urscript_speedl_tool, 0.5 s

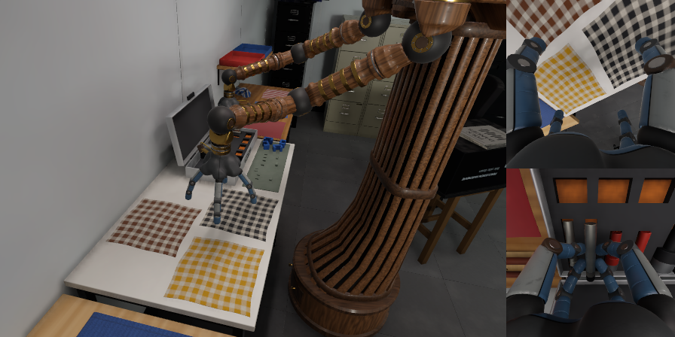R -96 729 1597, 0 100 0, -84 0 -54, 29, tips 0 -25 178, 23 2 177, 1 23 178, -24 -1 177. L -72 640 830, 0 100 0, 2 0 100, 195, tips 0 110 179, 110 0 179, 0 -110 179, -110 0 179. Base. Camera 1640, 3 53 85, 100 -6 0

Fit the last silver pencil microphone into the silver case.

speedl(in_tool([-0.003, 0.000, 0.033, 0.00, 0.00, 0.00]), a=5) # right
rq_move(237) # right
set_thumb([0.002, 0.002, -0.002]) # right
set_index([0.000, 0.000, 0.000]) # right
set_middle([-0.001, -0.002, -0.001]) # right
set_ring([0.000, 0.003, 0.002]) # right
speedl(in_tool([0.000, 0.000, 0.000, 0.00, 0.00, 0.00]), a=5) # left
rq_move(0) # left
set_thumb([0.000, 0.000, 0.000]) # left
set_index([0.000, 0.000, 0.000]) # left
set_middle([0.000, 0.000, 0.000]) # left
set_ring([0.000, 0.000, 0.000]) # left
set_base([0.000, 0.000, 0.000])
